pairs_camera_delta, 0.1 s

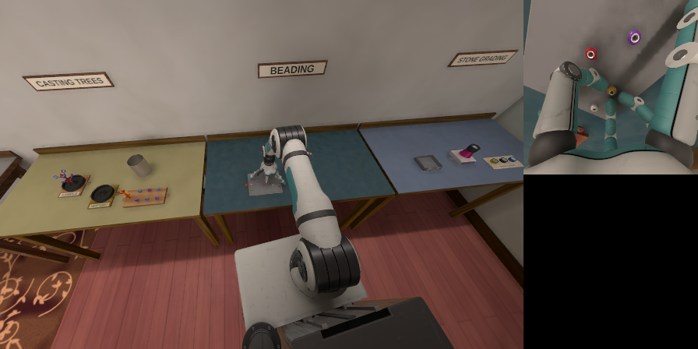R 42 17 1209, 0 58 81, 20 -80 57, 24, tips 0 -20 132, 113 -36 129, 12 16 132, -12 16 132, -111 -36 131. Camera 1799, 0 -58 -81

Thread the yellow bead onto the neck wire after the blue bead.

position x=+0 y=+5 z=+6 rotation rx=+0.1 ry=+0.0 rz=+0.0 grip=-1 thumb thumb_x=+0 thumb_y=+0 thumb_z=+0 index index_x=+0 index_y=+0 index_z=+0 middle middle_x=+0 middle_y=+0 middle_z=+0 ring ring_x=+0 ring_y=+0 ring_z=+0 little little_x=-2 little_y=-1 little_z=-2
